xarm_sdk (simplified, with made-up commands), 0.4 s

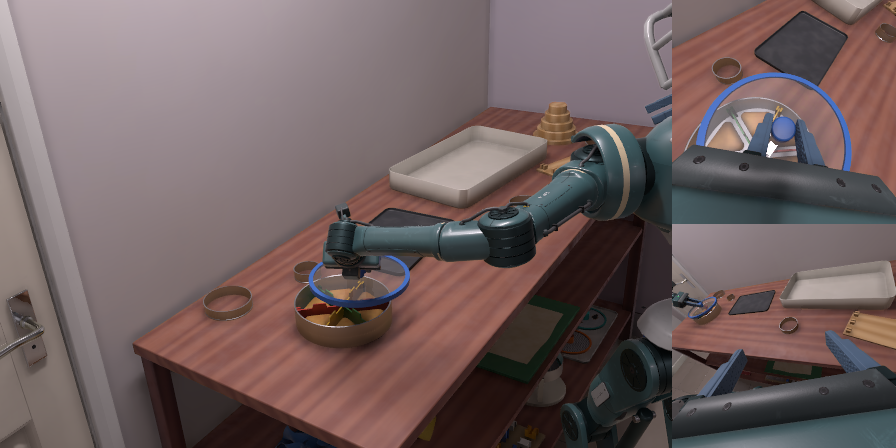R 444 -132 269, 32 83 -45, 91 -40 -9, 110. L 172 675 113, 69 -23 -68, -32 -95 -1, 30. Base. Camera -1124 879 864, 89 -11 -44, -16 -98 -7
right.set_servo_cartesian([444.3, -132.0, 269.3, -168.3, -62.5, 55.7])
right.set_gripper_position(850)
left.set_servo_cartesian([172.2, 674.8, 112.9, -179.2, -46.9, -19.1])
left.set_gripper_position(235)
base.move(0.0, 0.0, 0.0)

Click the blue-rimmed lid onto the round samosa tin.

right.set_servo_cartesian([444.4, -132.1, 269.3, -168.3, -62.5, 55.7])
left.set_servo_cartesian([150.8, 714.5, 100.9, -179.5, -46.6, -16.0])
left.set_gripper_position(0)
